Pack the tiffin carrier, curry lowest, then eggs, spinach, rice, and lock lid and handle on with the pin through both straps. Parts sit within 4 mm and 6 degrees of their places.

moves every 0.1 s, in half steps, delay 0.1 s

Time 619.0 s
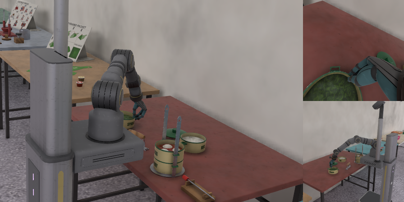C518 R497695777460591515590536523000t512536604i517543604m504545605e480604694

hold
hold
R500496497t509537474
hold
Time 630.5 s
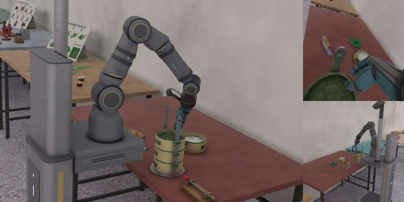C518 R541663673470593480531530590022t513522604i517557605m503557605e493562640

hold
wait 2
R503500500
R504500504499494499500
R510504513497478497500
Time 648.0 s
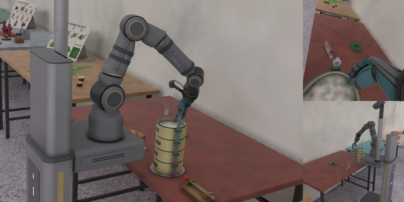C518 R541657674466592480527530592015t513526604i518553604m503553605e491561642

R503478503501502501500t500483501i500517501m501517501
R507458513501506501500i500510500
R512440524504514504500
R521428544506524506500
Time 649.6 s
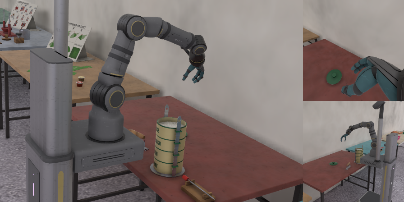C518 R554624721460585533582518555048t513509605i518570605m504570606e489562648

R498536595517544500500
R492560583517546497500
R487580572517546497500
R482596559517548495500
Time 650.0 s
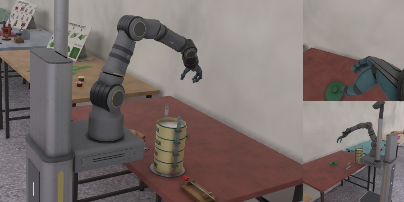C518 R554632736470582549593513534048t513509605i518570605m504570606e489564653

R480606548517548495500
R478612538516548493500
R478616529516546493500
R477618522514546492500
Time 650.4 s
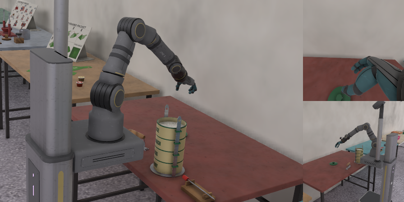C518 R551649744487577562599509509048t513509605i518570605m504570606e489568662

R477620517514548489500e508552574
R477622511514548489500e503562581
R479624510513548487500e502576585
R480620511511546489500
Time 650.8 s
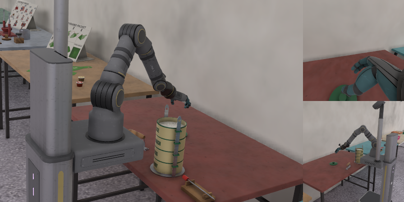C518 R548669747509572569599504483048t513509605i518570605m504570606e489577675

R481614513511542489500
R487598513509534492500
R491580511507524493500
R498554510504514496500
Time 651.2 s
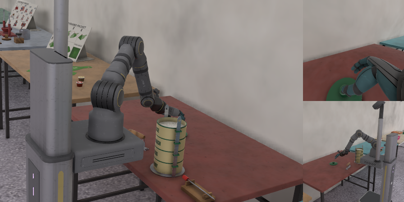C518 R546686749527568569593500464048t513509605i518570605m504570606e489591686

R501534507
R501516504
hold
hold
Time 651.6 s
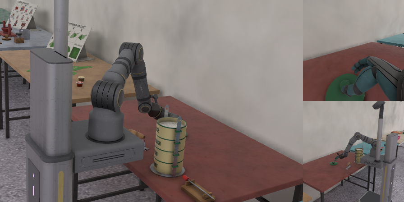C518 R546690750529567568592499461048t513509605i518570605m504570606e489595689

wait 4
R503508503
R504518504501500501500
R506532509
R508540511500500503500
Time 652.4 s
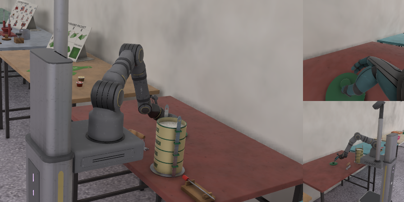C518 R546693751529567569592500461048t513509605i518570605m504570606e489598690

R508542514
R510538516
R508528514
R507520513
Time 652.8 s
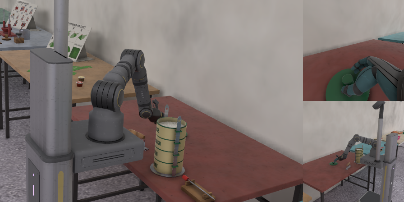C518 R547699754528567568592500461048t513509605i518570605m504570606e491604692

hold
R503506503
hold
Rm499500500
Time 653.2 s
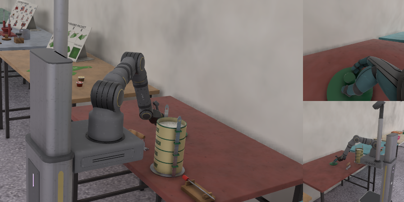C518 R548700755529567568592500461048t513509605i518570605m504569605e491606692

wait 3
R500504500t500504499i500495500m499495500
hold
R500506500t500505500i500495500
Rt500505500i500495500m499496500
Ri500495500m499496500
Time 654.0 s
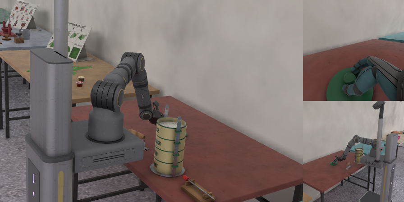C518 R548700755529567568592500461040t513513604i518565605m504567605e491606692

Rt500504500i500496500
Rt500504500i500496500
Rt500499500i500496500m499496500
Ri500496500
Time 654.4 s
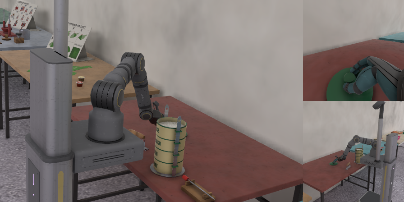C518 R548700755529567568592500461034t513516604i518559605m504566605e491606692

Ri500496500
Ri500501500m499496501
hold
Rm499496500
Rm499495500
Rm499495500
hold
Rm499495500
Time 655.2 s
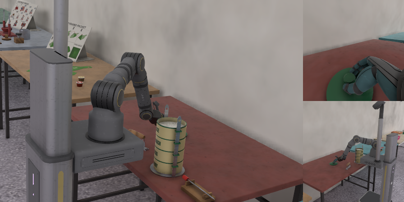C518 R548700755529567568592500461033t513514604i518559605m504561605e491606692

hold
Rm499495500
hold
Rm499496500
Rm499495500
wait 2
Rt500504500i500498500m499499500
Rt500512499i500494499m500497499
Rt501518496i500489497m500495498
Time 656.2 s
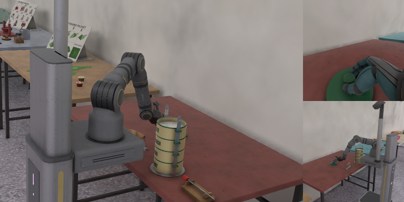C518 R548700755529567568592500461030t513515604i518558605m504557605e491606692

Rt501519496i500489497m500493498
Rt501519495i499488496m499491497
Rm499491498
Ri499488497
Rm500492498
hold
hold
Rt503518496m500495499
hold
hold
Rt502518495i500490497
Rt501518495
Rm499497499
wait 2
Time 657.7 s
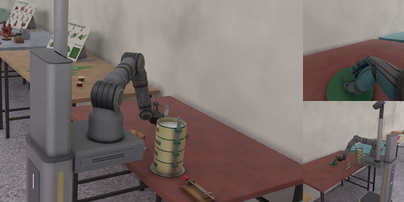C518 R548700755529567568592500461026t513518604i518557605m504557605e491606692

hold
R500494500
R500480500
R500450500
R501420499t503517496
R503400497
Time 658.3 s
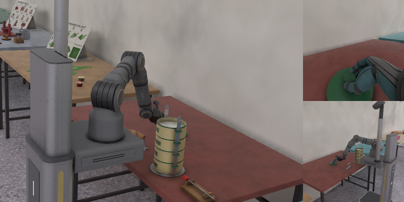C518 R548697755528567568592500461026t513519604i518557605m504558605e491601691

R503396497
R501410499
R501434499
R499462499t502517495i499491497m500497499
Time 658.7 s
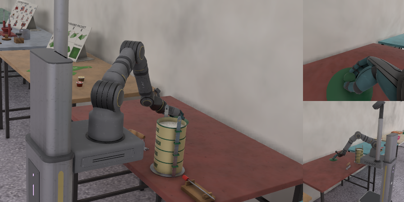C518 R548681755528567568592500461026t513519604i518557605m504557605e489590686

R501480499
hold
hold
hold
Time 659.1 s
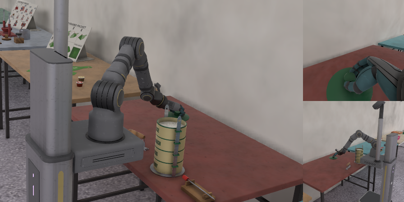C518 R548678755528567568592500461026t514520604i518559605m504558605e489589685

B499500500
B491500500
B475501500
B459501500
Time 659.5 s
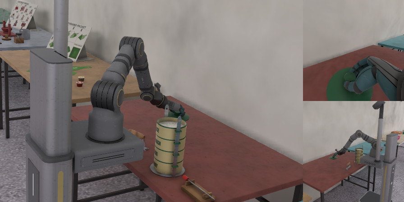C518 R547678754528568568592501461026t514520604i518559605m504559605e486589683

B449501500
B448500500
R501500499 B455501500
B469501500
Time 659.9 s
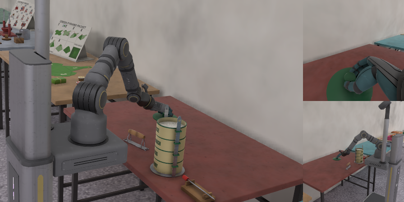C518 R528677743529567568592500461026t514520604i518559605m504559605e468589672

B485500500
B491494500
B485486500
B473476500
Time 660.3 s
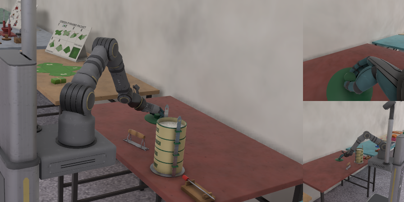C518 R524678739528568568592501461026t514520604i518559605m504559605e464589667

B463468501
B457462501
B454461500
B455462500
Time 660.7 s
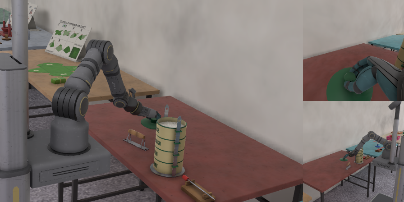C518 R517678719528567568592501461026t514520604i518559605m504559605e458589646

B460466500
B468472500
B478481500
B489491500
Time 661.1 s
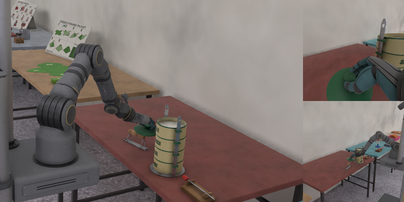C518 R511677699528567569592501461026t514520604i518559605m504559605e452589628

hold
hold
hold
hold
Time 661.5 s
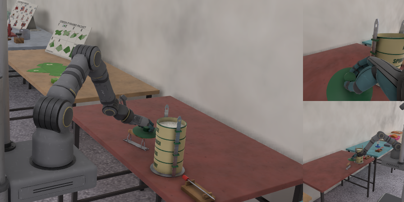C518 R510678698528567568592500461026t514520604i518559605m504559605e452589627

R506486497
R511472500500502500500
R524446502500504500500
R537422503500508500500
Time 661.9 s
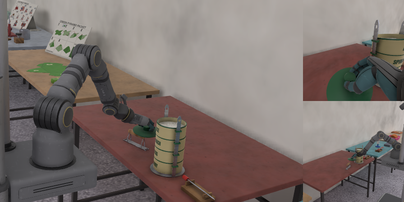C518 R511675698529567568592500461026t514520604i518559605m504559605e452587626

R548398503500510500500
R555382502500512500500
R557374498500512500500
R560372489501512499500
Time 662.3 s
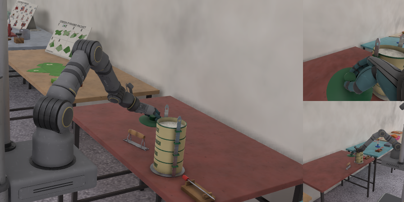C518 R519660699532567566590500456026t514520604i518559605m504559605e454581621

R560374481500510500500
R558378471500510500500
R557386455500512500500
R553398440501512499500
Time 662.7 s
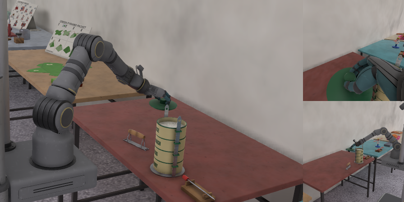C518 R528640696537567564587500450026t514520604i518559605m504559605e455575613

R545422417501512499500
R536446400500512500500
R521476384500512500500
R510500378500512500500
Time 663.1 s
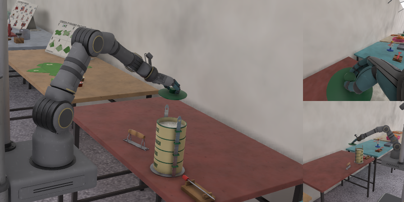C518 R535627683541567562583500445026t514520604i518559605m504559605e454568604

R497518383500510500500
R490528395500510500500
R490528418
R491524442
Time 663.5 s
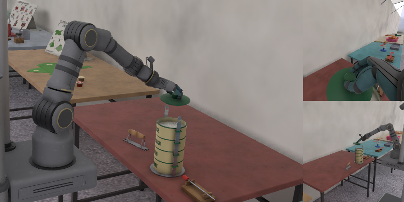C518 R535630664545566560580500440026t514520604i518559605m504559605e449563595

R496514467
R499506484499502501500
hold
hold
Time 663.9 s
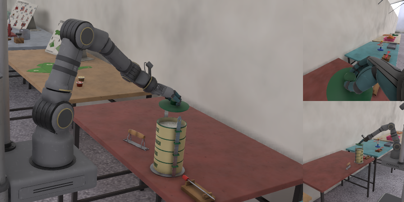C518 R534632659545567559579500439026t514520604i518559605m504559605e448563594

R500500500
hold
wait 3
R500502500496500499500
R501510501490500498500
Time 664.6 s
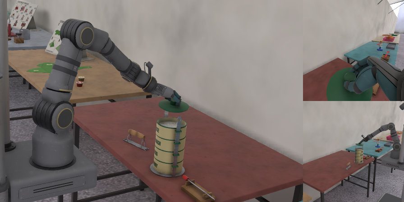C518 R534632659546567559579500439026t514520604i518559605m504559605e448563594

R501528504487500498500
R501546504489500500500
R501562501
R500570500
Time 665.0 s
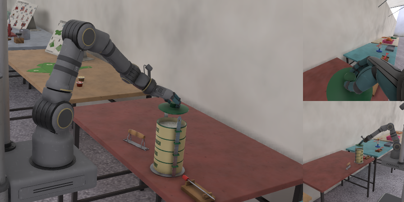C518 R534637659546570554579496439026t514520604i518559605m504559605e451564598

R501566499
R500554500
R501536499
R500522497
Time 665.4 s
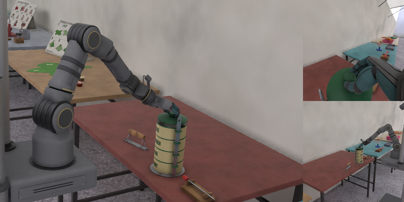C518 R534647659546571554579495439026t514520604i518559605m504559605e453567602

R500510497
hold
hold
hold
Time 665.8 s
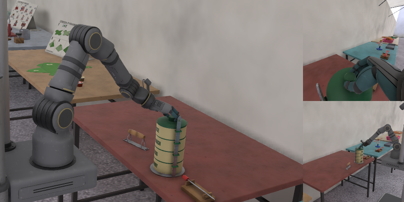C518 R534650659546571554579495439026t514520604i518559605m504559605e454568603

R501500499t501512497i500492498m500497499
Rt500504499i500497499m500499499
Rt500499500i500501500m500501500
Rt500499500i500501500m500501500
Rt500498500i500502500m500502500
Rt500498500i500502500m500503500
Rt500494500i500505500m500506500
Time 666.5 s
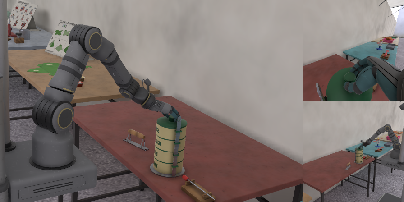C518 R534650659546571554579495439031t514518604i518561605m504561605e454568603

Rt500492500i500508500m500508500
Rm500507500
Rt499496500
hold
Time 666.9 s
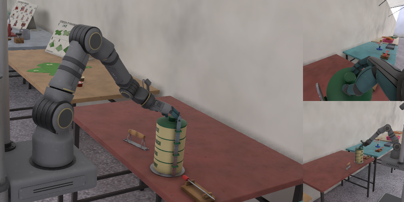C518 R534650659546571554579495439046t513510604i518569605m503569605e454568603

hold
R501498499
R499488496
R494474494499500499500
R486452489499498499500
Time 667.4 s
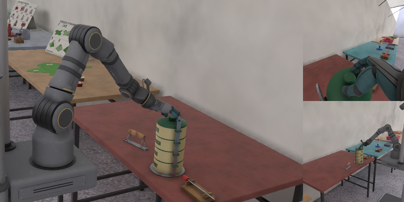C518 R534648659546571554579495439048t513509604i518569605m503570605e453567602

R475432486496496499500
R458418485490490496500
R439416489485484493500
R422426501479476490500
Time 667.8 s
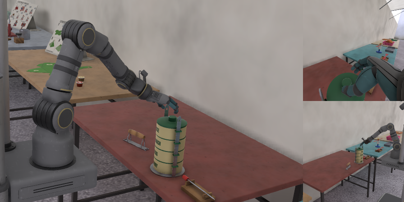C518 R528637657545572553581491443048t513509604i518569605m503570605e447562594

R411440515475470488500
R406452533472466486500
R408464548470466484500
R413478565472466483500
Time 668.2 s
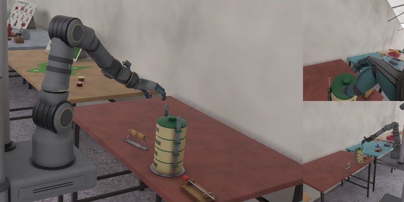C518 R513628661542576549589477460048t513509604i518569605m503570605e440559586

R421492577473464481500
R434510587475464480500
R445528593475464477500
R457548593475464477500
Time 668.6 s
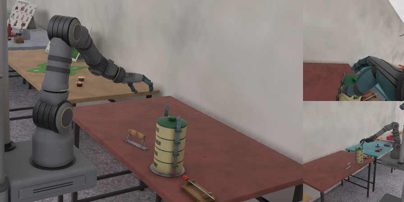C518 R501628674541579546591462482048t513509604i518569605m503570605e440560591

R466562592476464476500
R476574585480464474500
R482582579482464473500e515546589
R486590572483464472500
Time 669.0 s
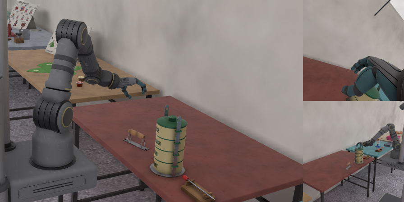C518 R496639688544578544586449506048t513509604i518569605m503570605e444566605

R491596568483464472500
R495602561485464470500
R498606555488464470500
R499608551489464469500
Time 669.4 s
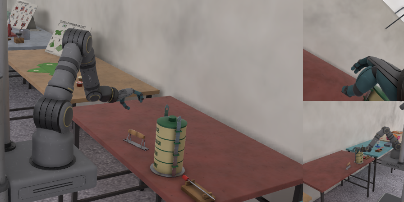C518 R495655699548575546573437527048t513509604i518569605m503570605e446577619

R501608547490464470500
R502606545490466470500
R504600541493470473500
R505588537493476479500
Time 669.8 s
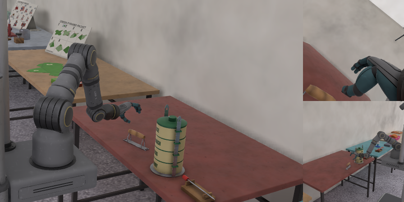C518 R495672707551569551555428543048t513509604i518569605m503570605e448592631

R508572528496482484500
R508550520
R508530511
R507514504
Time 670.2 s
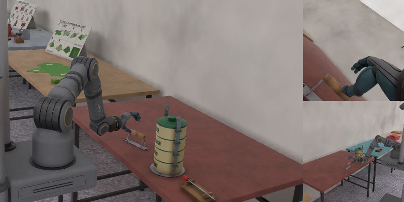C518 R496682712552567554546426548048t513509604i518569605m503570605e449602635

hold
hold
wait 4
R503506500t500506500i500495500m500495500
R506516503
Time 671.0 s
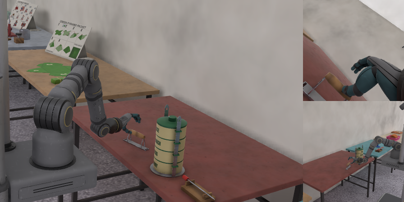C518 R496683712552567554546426548046t513510604i518569605m503569605e450603635

R510530507i500495500m500495500
R513538510500498500500t500505500m500499500
R515540513t501514498i499491499m500496499
R515536513t500502500i500498500m500499500
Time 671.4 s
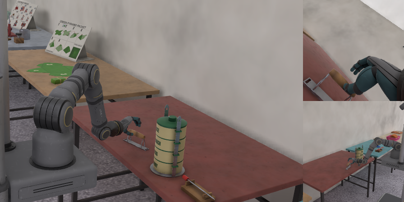C518 R498689714551567554546425549032t513518604i518562605m504564605e451609637

R514528511t500497500i500501500
R511520509t499493501
hold
hold
